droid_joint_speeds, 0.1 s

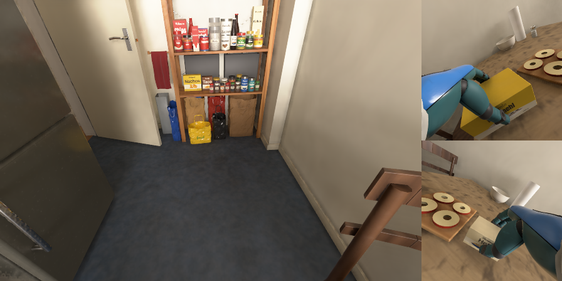R joints 5 63 -23 125 41 -43 41, 498 -213 810, 15 29 -94, 95 21 22, 45, tips 15 17 124, 21 77 125, 4 77 125. L joints -8 49 -16 139 20 -59 50, 448 198 820, 23 -26 -94, -97 0 -24, 89, tips 15 3 125, 20 -103 125, 3 -97 126. Torso joints 546. Base. Camera 345 522 1103, 1 83 -56, 100 -3 -3

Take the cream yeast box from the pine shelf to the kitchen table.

[0.05, -0.04, -0.17, -0.30, 0.16, 0.28, -0.28, 0.70, 0.000, 0.000, 0.000, 0.000, 0.000, 0.000, 0.000, 0.000, 0.000, 0.00, 0.00, 0.00, 0.00, 0.00, 0.00, 0.00, 0.23, 0.000, 0.000, 0.000, 0.000, 0.000, 0.000, 0.000, 0.000, 0.000, 0.000, 0.000, 0.000, 0.00]
